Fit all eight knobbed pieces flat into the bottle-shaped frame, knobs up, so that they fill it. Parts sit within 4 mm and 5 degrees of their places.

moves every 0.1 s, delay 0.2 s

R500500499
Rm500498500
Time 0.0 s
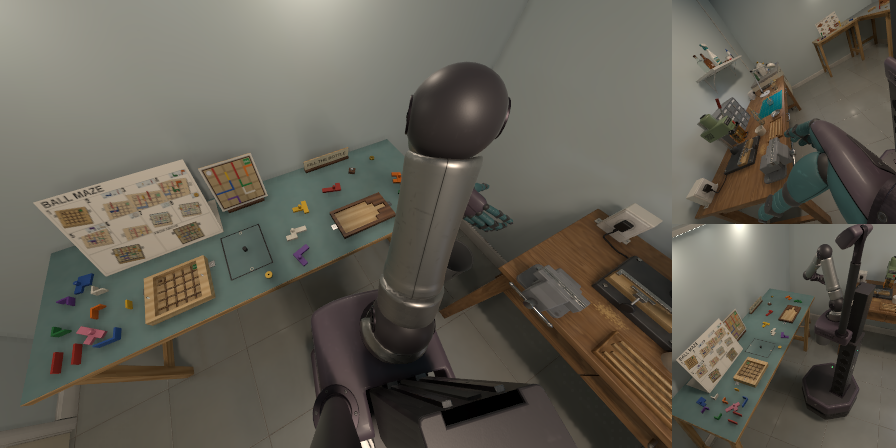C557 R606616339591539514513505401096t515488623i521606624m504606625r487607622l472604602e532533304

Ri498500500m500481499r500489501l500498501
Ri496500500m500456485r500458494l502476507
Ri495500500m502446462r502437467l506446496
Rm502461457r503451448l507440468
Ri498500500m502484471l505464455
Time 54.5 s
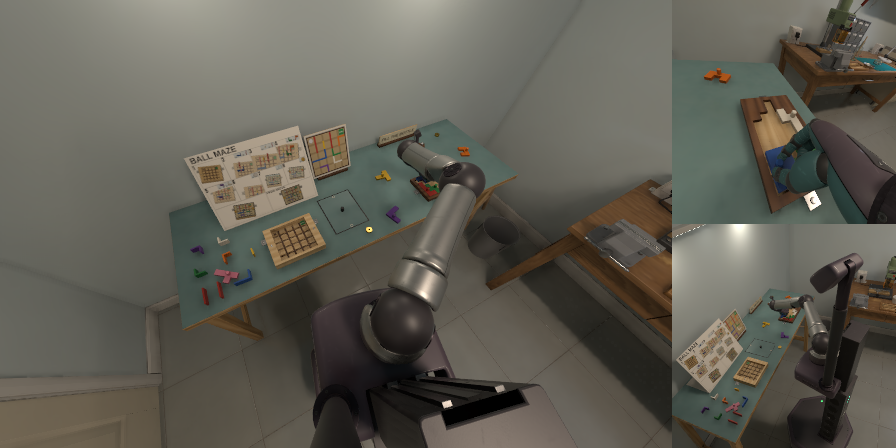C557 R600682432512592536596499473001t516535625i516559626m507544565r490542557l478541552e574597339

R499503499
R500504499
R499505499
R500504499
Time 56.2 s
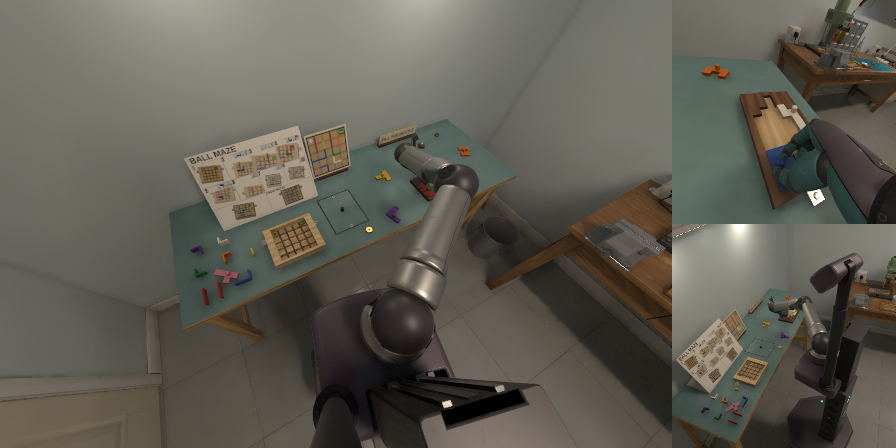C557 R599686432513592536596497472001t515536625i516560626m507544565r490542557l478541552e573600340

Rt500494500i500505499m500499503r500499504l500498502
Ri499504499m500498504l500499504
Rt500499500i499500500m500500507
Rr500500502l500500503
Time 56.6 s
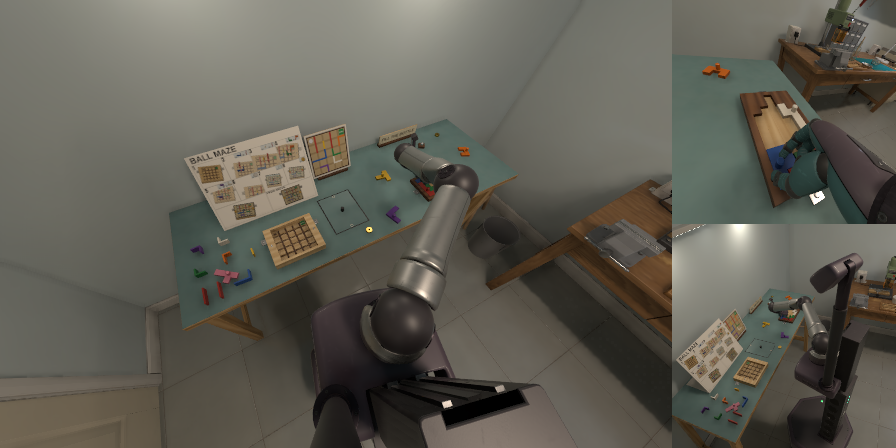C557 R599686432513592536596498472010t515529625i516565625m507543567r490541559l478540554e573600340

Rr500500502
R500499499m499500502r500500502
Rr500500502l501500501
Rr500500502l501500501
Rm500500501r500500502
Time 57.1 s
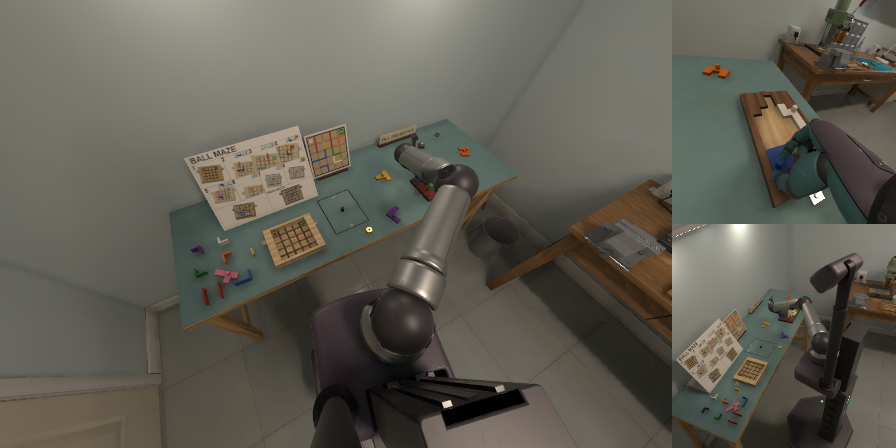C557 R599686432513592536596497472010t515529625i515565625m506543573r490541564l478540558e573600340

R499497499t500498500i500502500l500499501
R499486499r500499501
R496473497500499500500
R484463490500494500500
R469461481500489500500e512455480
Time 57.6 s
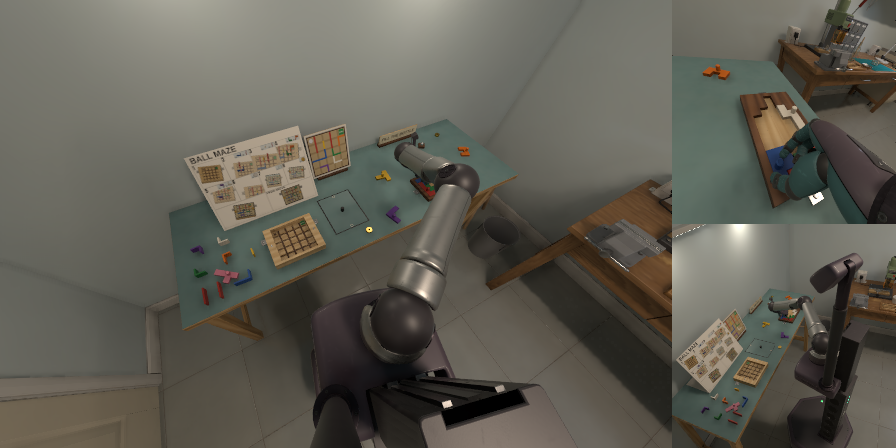C557 R599684432513592536596497473012t515527625i515566625m506543574r490540566l478539559e573599340

R453469471500483500500e513452476
R442481465500480500500
R435492462500477500500
R434497460500476500500
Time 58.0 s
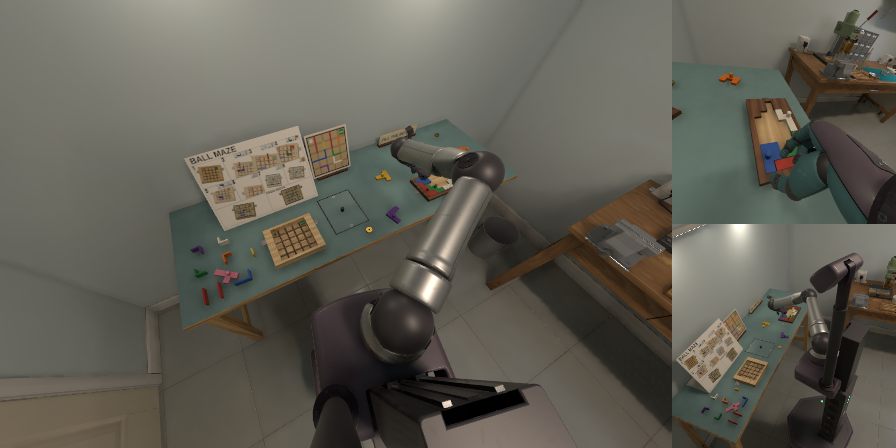C557 R588672426508592537599497486013t515527625i515566625m506543574r490540566l478539559e576585334

R433499460500474501500
R434500460499472501500e500476485
R434500461499470501500e500480486
R434500461499469501500e499483488
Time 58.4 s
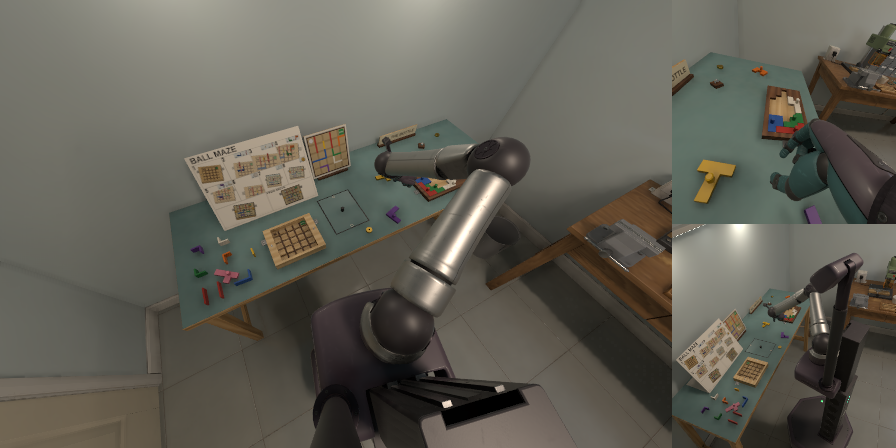C557 R567671414498592539599497512013t515527625i515566625m506543574r490540566l478539559e576572327

R435499461500468501500e498485490
R434499462500467501500e498488492
R435500462500466501500e498491494
R434500463500465501500e497494497
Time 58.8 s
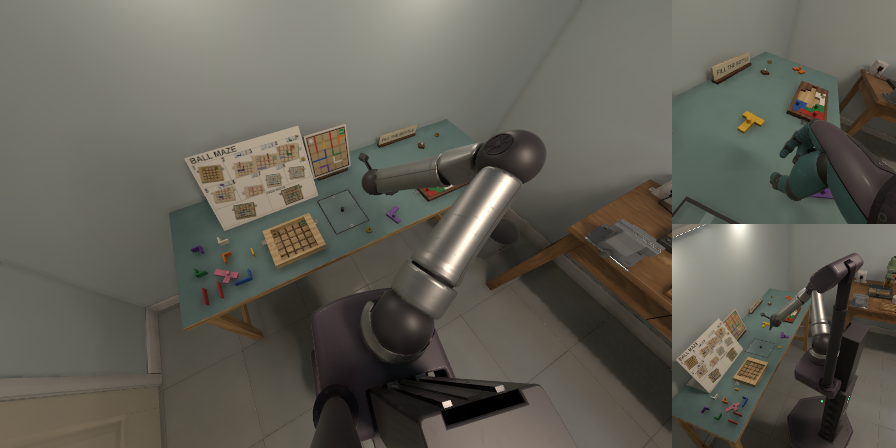C557 R541671399482592534586498551013t515527625i515566625m506543574r490540566l478539559e576565323

R435500462499464500500e497496499
R435499463499464500500e497498501
R435499463500464500500
R436499464500465501500
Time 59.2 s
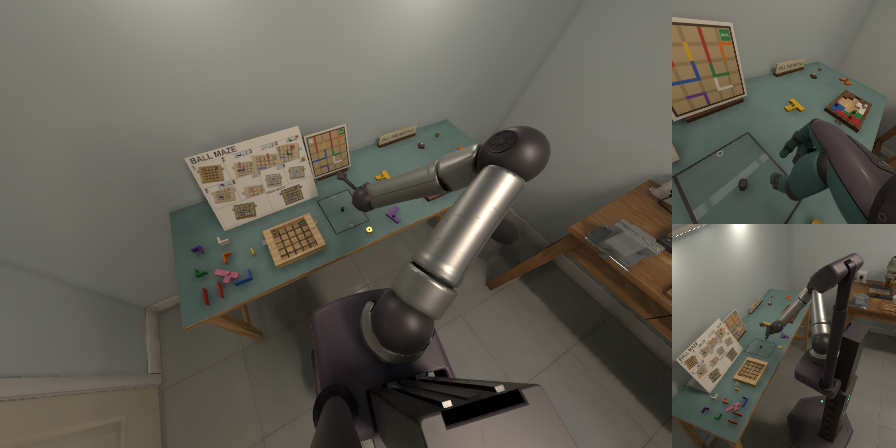C557 R517671386470593523557498582013t515527625i515566625m506543574r490540566l478539559e575563322

R435499464500464501500e490502509
R435499464499464501500e487503511
R434500464499464501500e482504514
R434499464499465500500e476503517
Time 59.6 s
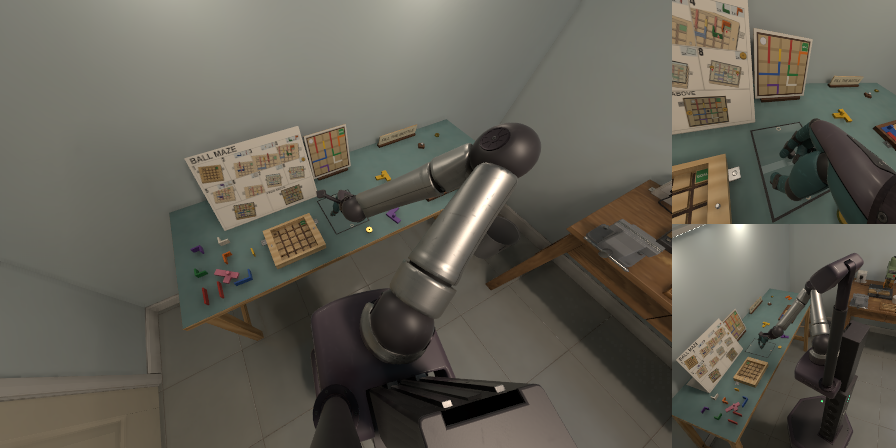C557 R497671375464593510523498597013t515527625i515566625m506543574r490540566l478539559e572562324

R433499464500465500500e470502519
R433499463500466500500
R433500463500467501500
R432499463500468501500
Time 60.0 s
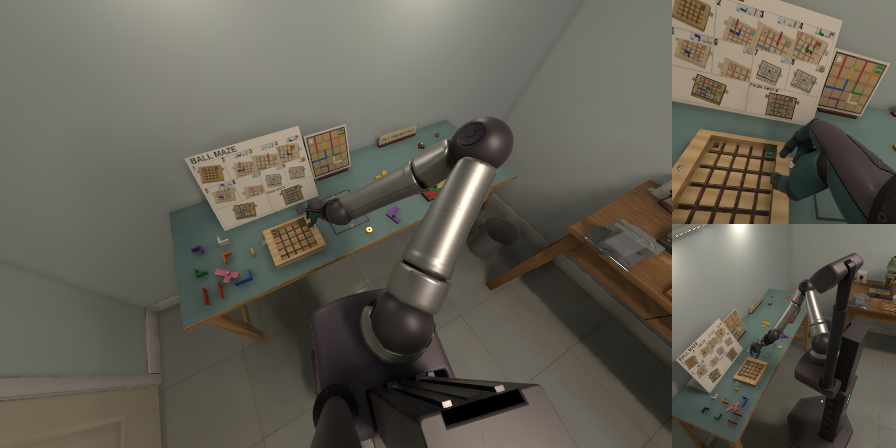C557 R471671360464593491475499597013t515527625i515566625m506543574r490540566l478539559e564563329

R432499463500469500500
R432498462500470500500
R432499462500472500500
R433499462499473500500
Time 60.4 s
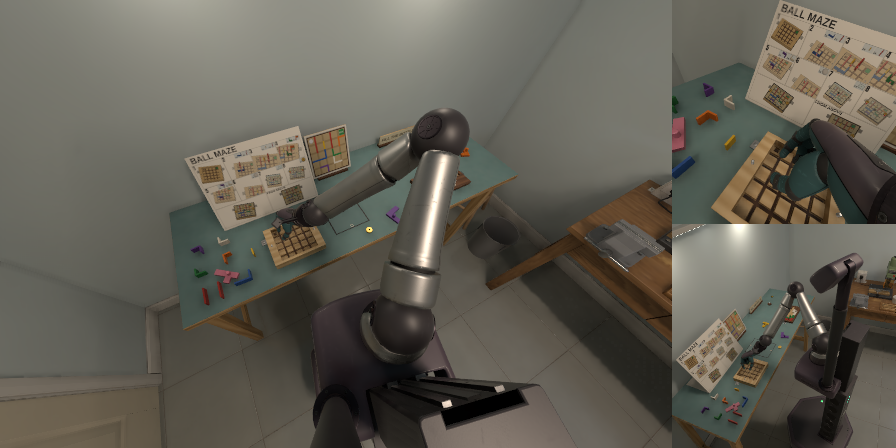C557 R447671347470593478440499580013t515527625i515566625m506543574r490540566l478539559e547563335

R433500463499476500500
R435502464500478500500
R442506467500482501500
R451511471500485501500
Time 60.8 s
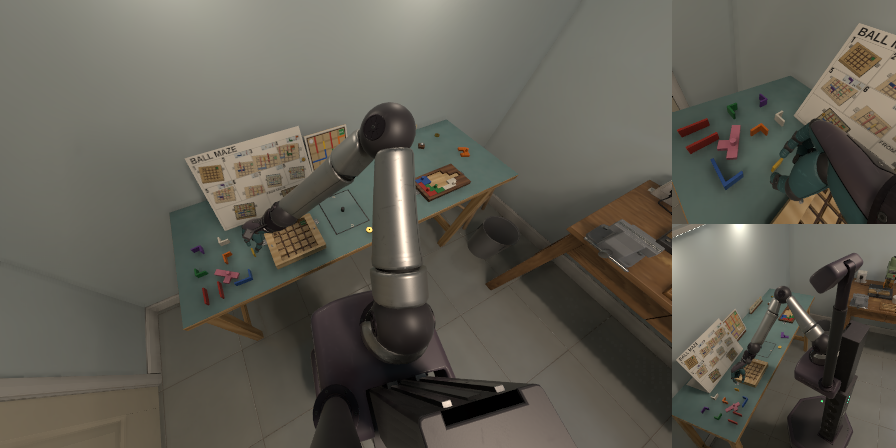C557 R424671333479592468418501557013t515527625i515566625m506543574r490540566l478539559e523560335

R463515478500489501500
R474517485500492500500
R486512491
hold
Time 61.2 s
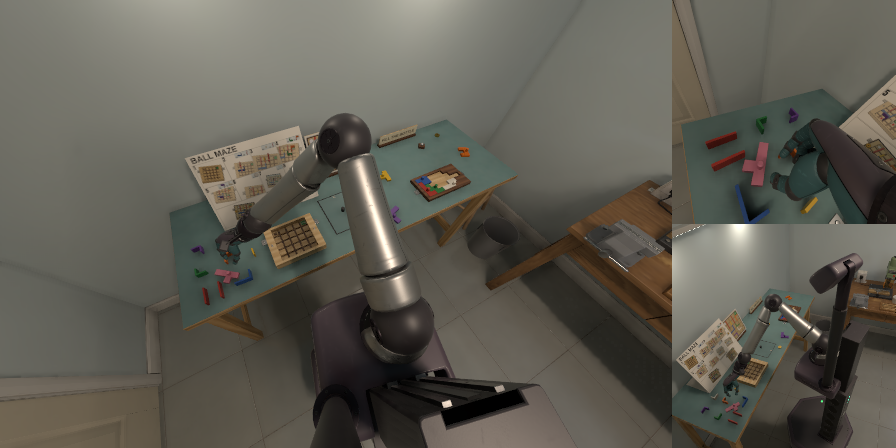C557 R408675324484592465409500542013t515527625i515566625m506543574r490540566l478539559e504564333

hold
hold
hold
hold
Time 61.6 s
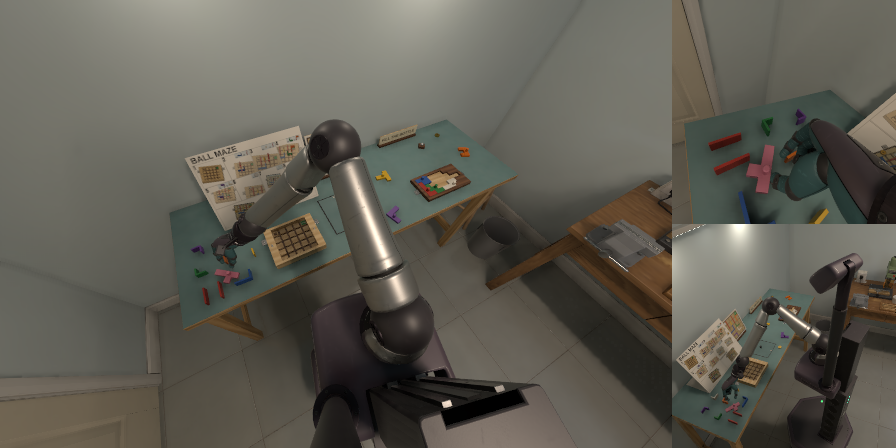C557 R405678323485592465408500539013t515527625i515566625m506543574r490540566l478539559e499567333

R502499500
hold
hold
R502499499
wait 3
R499506496
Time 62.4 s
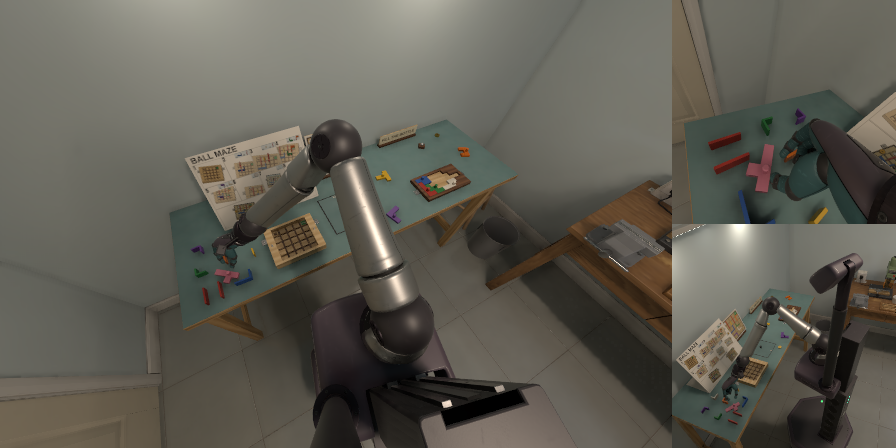C557 R405678323485592465408500539013t515527625i515566625m506543574r490540566l478539559e500567333

R497514492
R496520489
R496521489
R497518491
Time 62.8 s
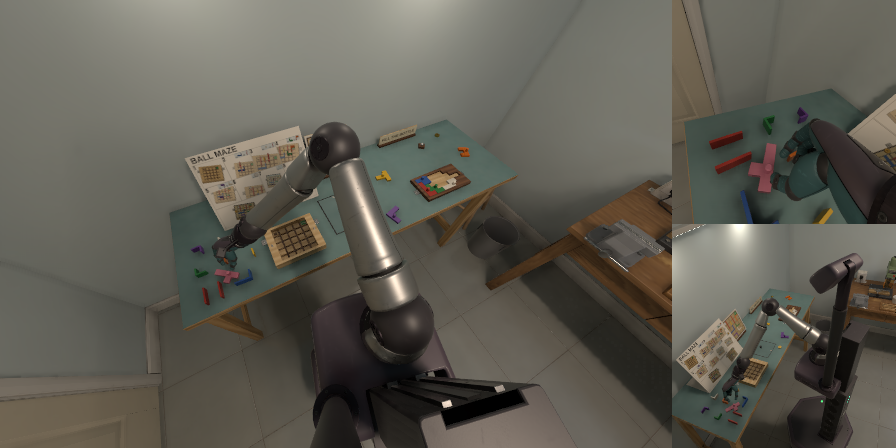C557 R405681321485592465408500539013t515527625i515566625m506543574r490540566l478539559e499569334

R498514493501500501500
hold
R501503498
hold
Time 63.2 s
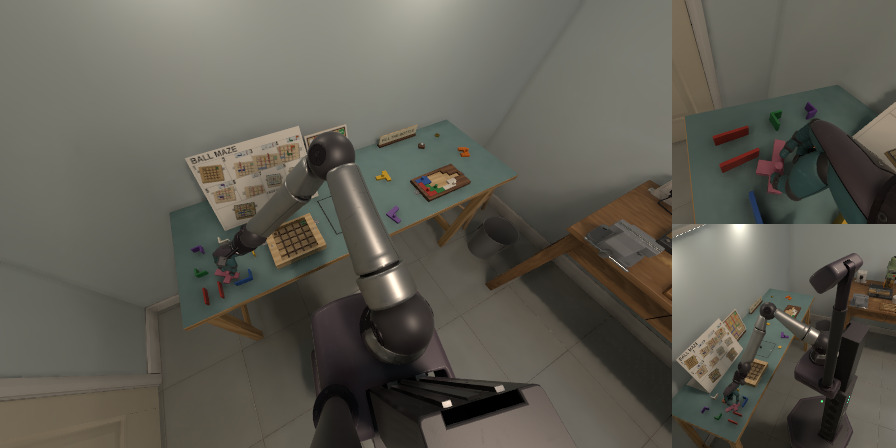C557 R403687318485592465408500539013t515527625i515566625m506543574r490540566l478539559e498576337

Rt500506500i500495500
hold
Rt500506500i500495500
Rt500506500i501494500
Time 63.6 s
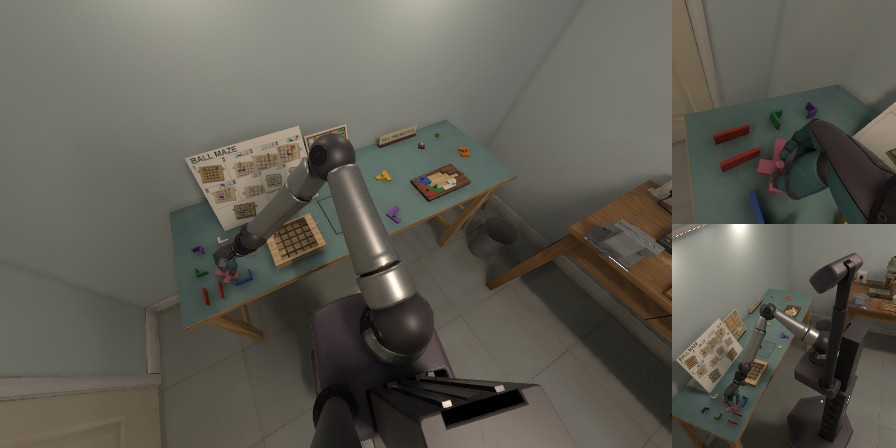C557 R403688318485593465408500539009t515530625i515564626m506543574r490540566l478539559e498577338

Rt500505500i501495500
Rt500502500i500497500
Rt500505498i500495498m500500499
Rt500508497i501492497m500500497r500500497l501501497
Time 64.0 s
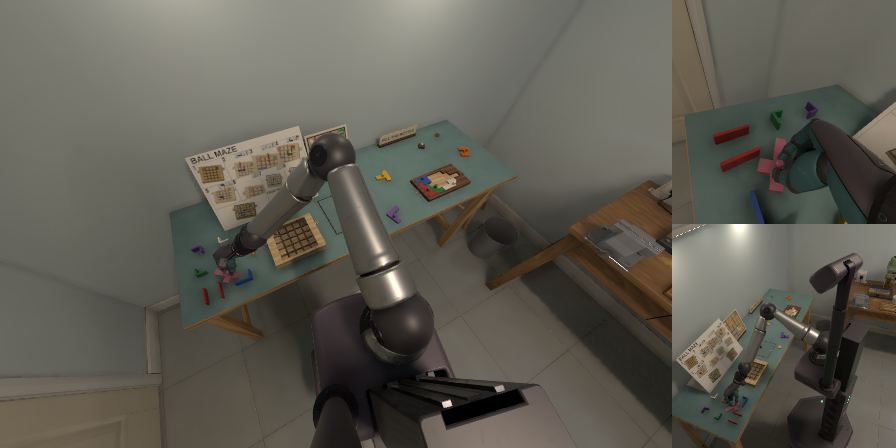C557 R403688318485593465408500539002t515535625i516560626m506543574r490540566l478539559e498577338

hold
Rt501509498i502492498m500500497r500500497
Ri501492498m500500497r500500497l500500498
Rm500500497l500500498
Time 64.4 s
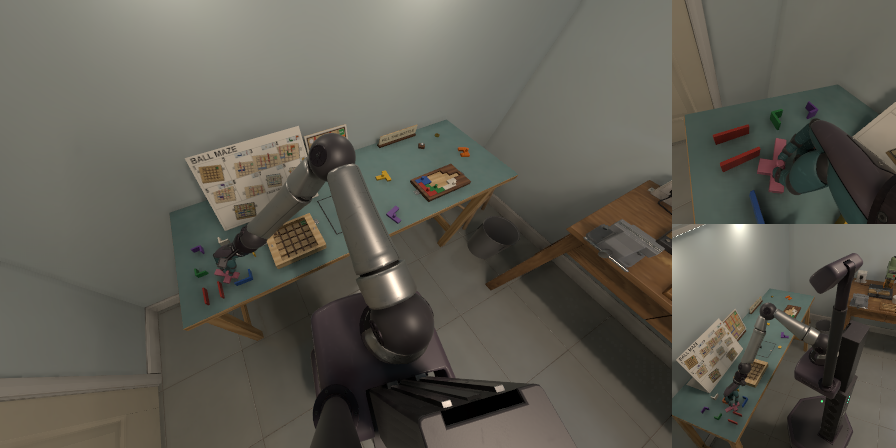C557 R403688318485593465408500539001t515535625i516559626m506543572r490540563l479540557e498577338

Rt501509497m500500497r500500497l500501498
hold
R501497499m500500497r500501498l500501498
R501487499
R503475500
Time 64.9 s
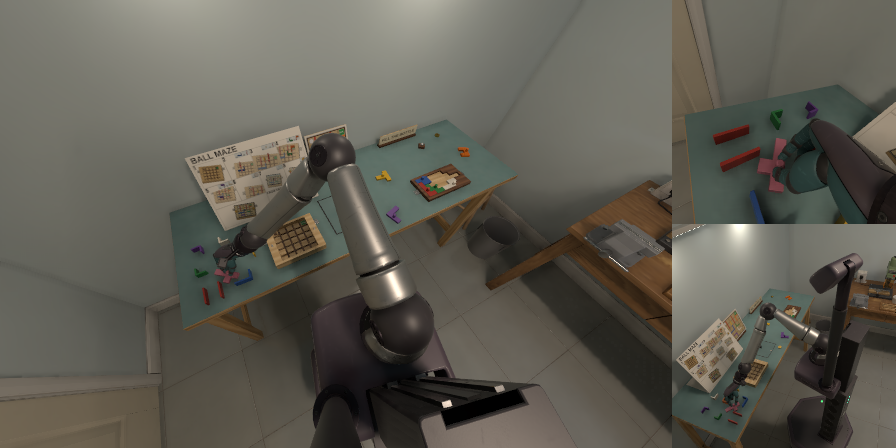C557 R403688318485593465408500539001t515536625i516559626m506544568r490540559l478541554e498577338

R512461505500503500500m500501498r500501499
R525455511500506500500
R544463521500510500500
R559477528500512500500
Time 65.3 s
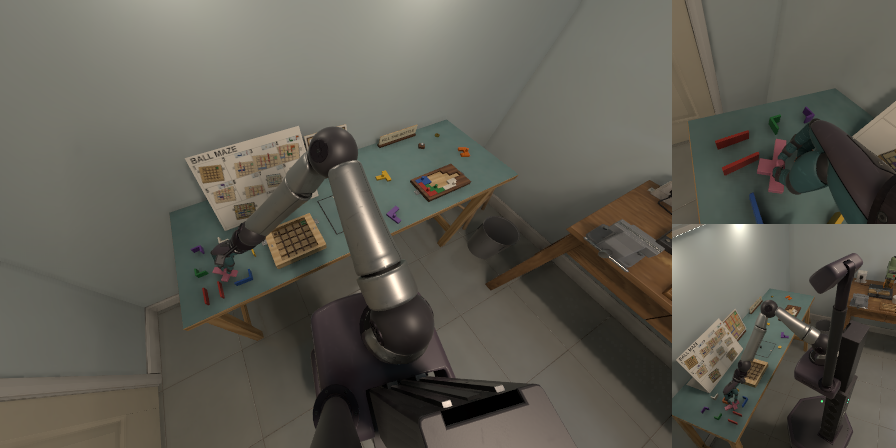C557 R404681319484593465408499540001t515536625i516559626m506544565r490541558l478541553e499570335

R568490533499514500500e570494511
R571496534500516500500e574502511
R571499534500517500500e575505507
R571500534500518500500e573505500
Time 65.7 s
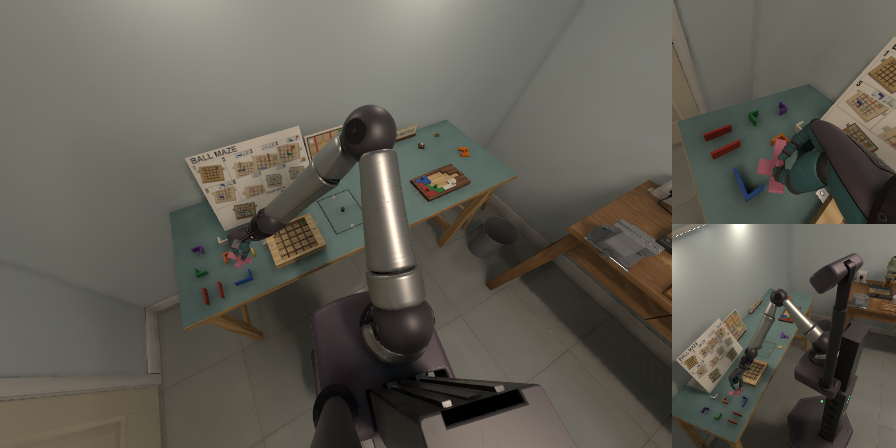C557 R421671328480592468415499552001t515536625i516559626m506545564r490542558l478541552e518560335

R571500534500520500500e570504493
R571500534500521500500e568503487
R571499533500522500500e564502482
R571500534500522500500e560501477
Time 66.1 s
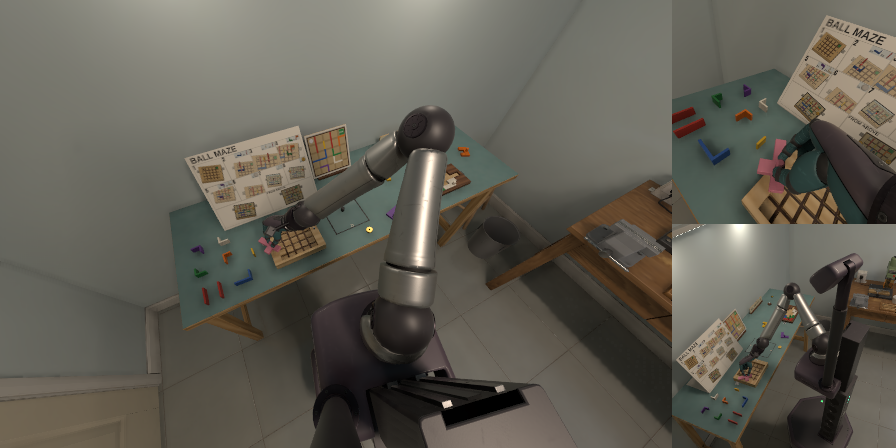C557 R442671339474592472426499567001t515536625i516559626m506545564r490542558l478541552e544562336

R571500534500523500500e555501473
R571500534500524500500e550500471
R571499534500525500500e545499469
R570499533500525500500e539499469
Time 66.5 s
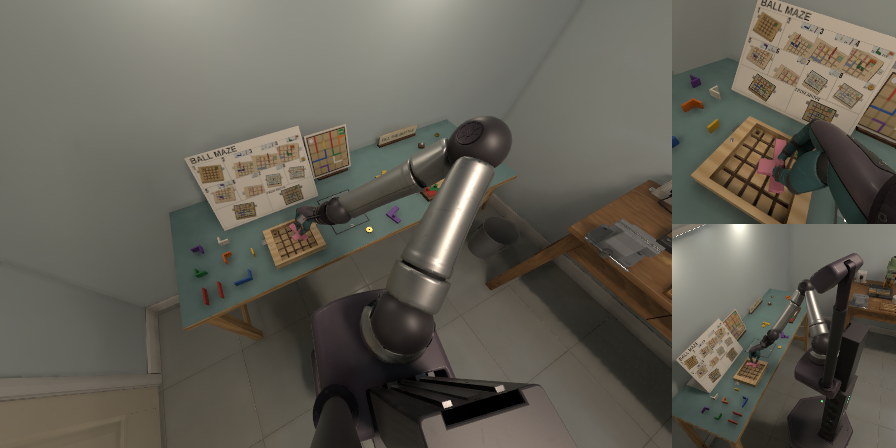C557 R470671353466592481449499586001t515536625i516559626m506545564r490542558l478541552e566563328

R570500533500526499500e533499470
R570500533500526499500
R570500533500526499500
R570500533500526500500
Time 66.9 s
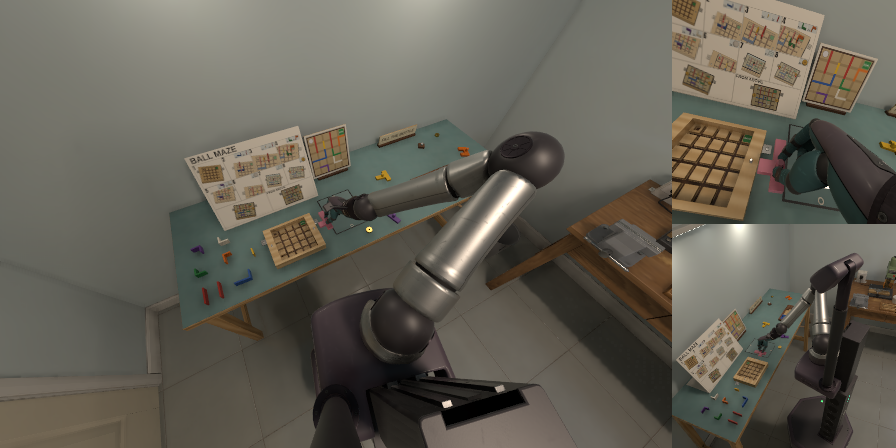C557 R494671365462592492478499597001t515536625i516559626m506545564r490542558l478541552e581563318

R569500533500527500500e514498481
R569499533500527500500e511499484
R569499534500527499500e507499489
R569499534500526499500e504498493
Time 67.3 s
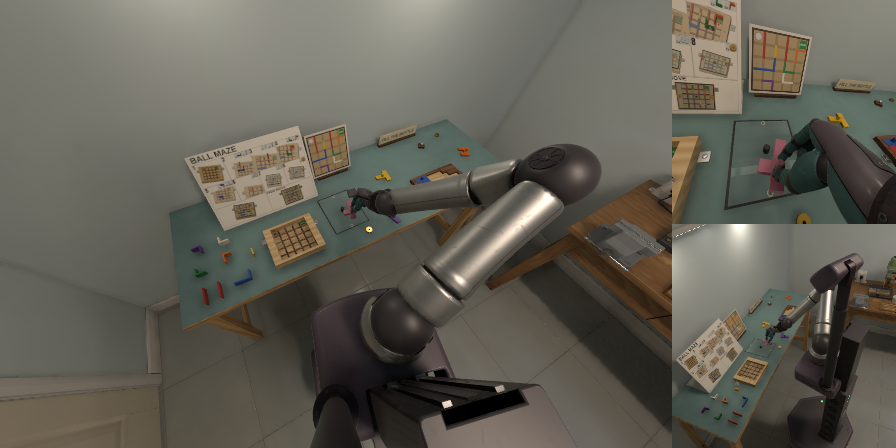C557 R518671378462592504509500600001t515536625i516559626m506545564r490542558l478541552e587562309

R569499533501526499500e500498498
R569499533501526500500e498498501
R568499533501525500500e496500506
R568499534500524500500e494501510
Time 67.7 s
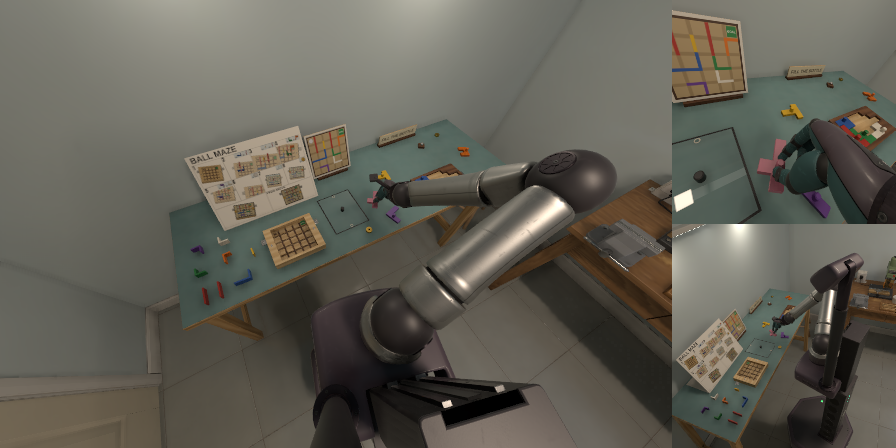C557 R543671390465592515540500591001t515536625i516559626m506545564r490542558l478541552e589562306

R568499534500524499500e492503513
R568499534500524499500e491505516
R567499534500523499500e491508518
R568498534500522499500e494512520
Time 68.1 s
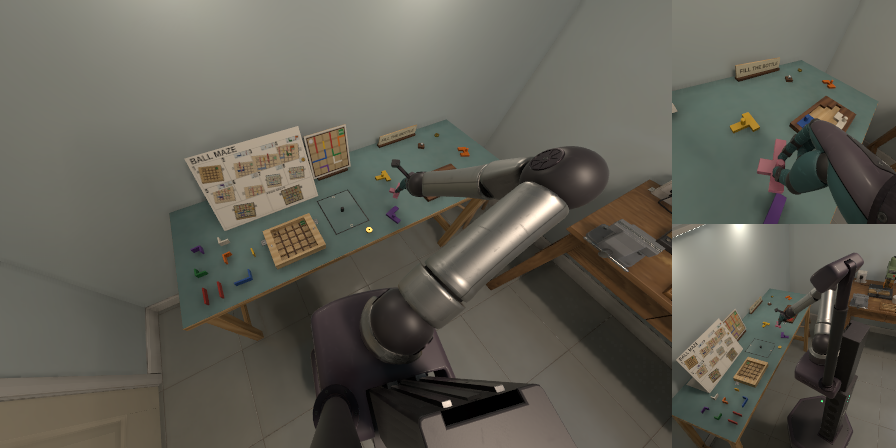C557 R564671401470592524563500578001t515536625i516559626m506545564r490542558l478541552e587562309

R568499534500521499500e498518520
R568499534501520500500e502525519
R568499534501519500500e506533519
R568499534501518500500e509540518
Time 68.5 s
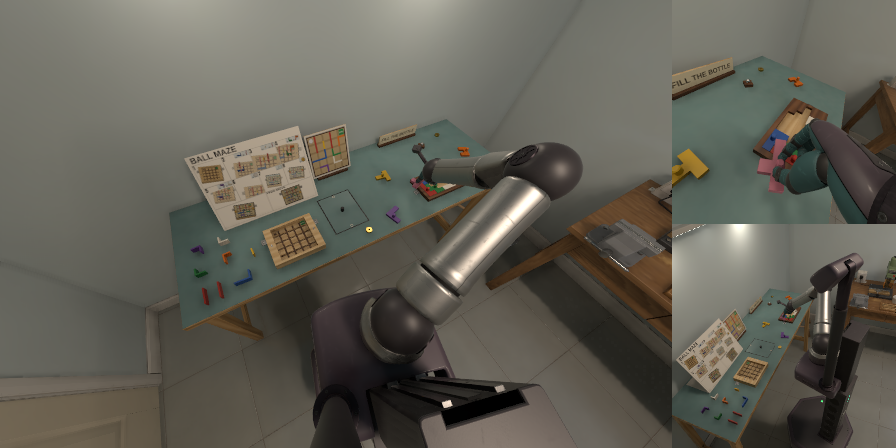C557 R591671415479593532583500555001t515536625i516559626m506545564r490542558l478541552e585566315

R567500534500516499500t501508498i502491497r500501499
R564503533500515499500
R556510529500512499500
R545518522500510499500
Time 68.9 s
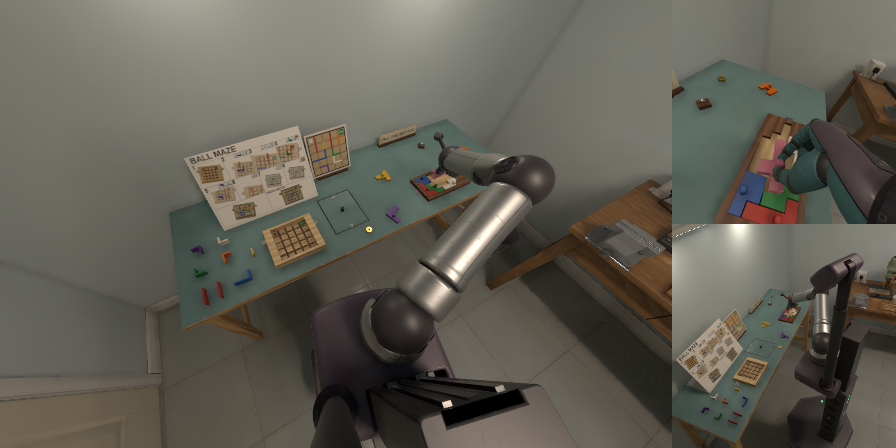C557 R616671428486592536593500536001t515536625i516559626m506545564r490542557l478541552e588579321

R528525512
R512526505
R503519500
hold
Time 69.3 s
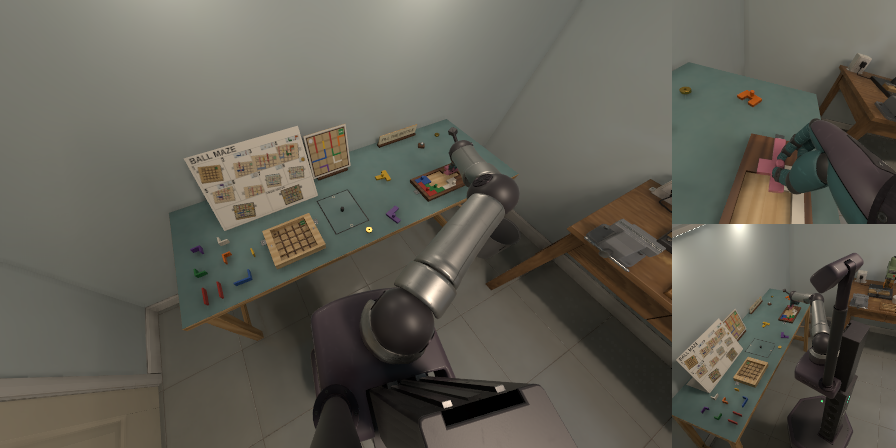C557 R633676436491593537597500524001t515535625i516558626m506545564r490543557l478541552e588598329

hold
hold
hold
hold
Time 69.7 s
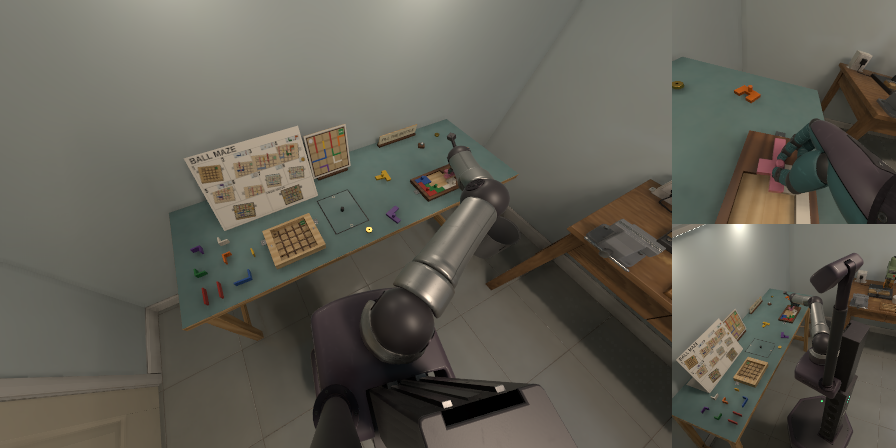C557 R634681437492593537597499524001t515535625i516558626m506545564r490543557l478541552e587602330

R498499499
R497499499
hold
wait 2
R499499498501501501500
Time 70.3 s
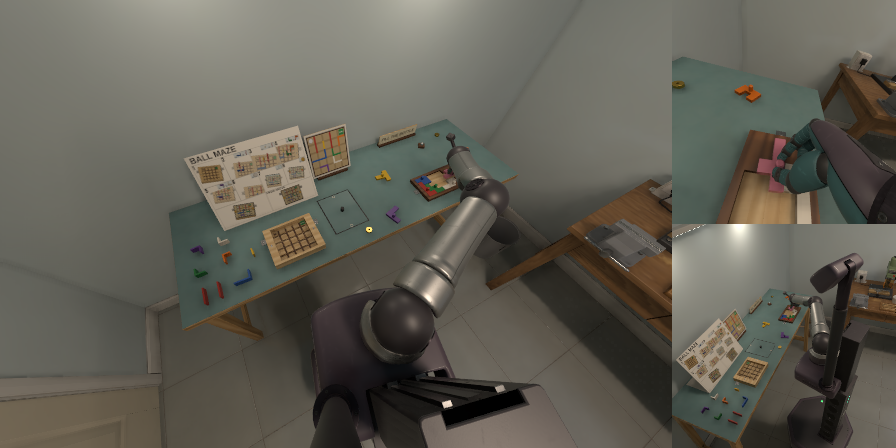C557 R633682437492593537597499524001t515535625i516558626m506545564r490543557l478541552e587601330

R500500498501502501500
R500501498501503500500
R500501498500502500500
R499502499
R500503499
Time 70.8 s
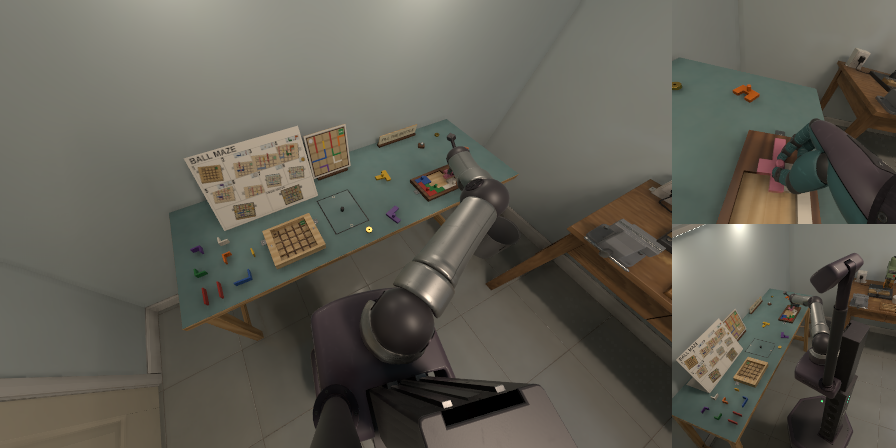C557 R633682437492592538598500521001t515535625i516558626m506545564r490543557l478541552e587601330

R499504499
R499505499
hold
hold
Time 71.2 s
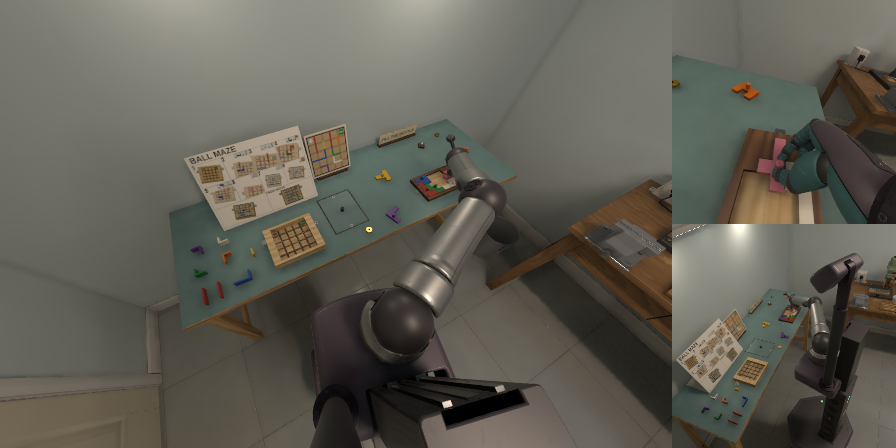C557 R633683437492592538598500521001t515535625i516558626m506545564r490543557l478541552e587603330

Rt502509498i500492498
hold
hold
R499501499
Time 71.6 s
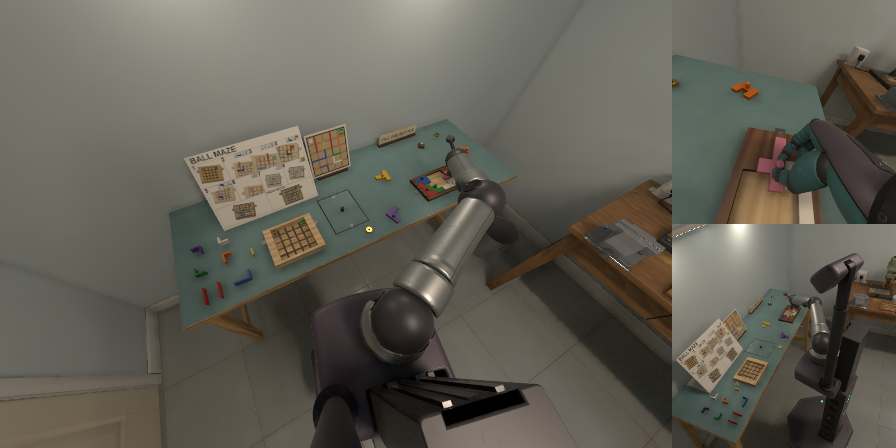C557 R634684437492592538598500521002t515535625i516558626m506545564r490543557l478541552e587603331

R499501498500501500500
R499501497
hold
hold
